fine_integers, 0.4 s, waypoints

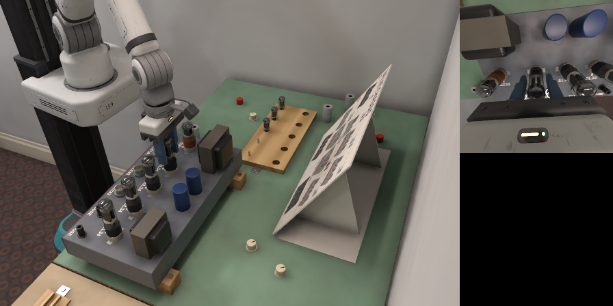R 521 -170 146, 0 0 -100, 15 -99 0, 40. Base. Camera 1132 -745 795, -47 63 -62, 83 56 -6
52127,-16988,14617,31328,2310,22,4022,0,0,0

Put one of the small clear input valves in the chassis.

52247,-16555,22026,31331,2308,31,4022,0,0,0
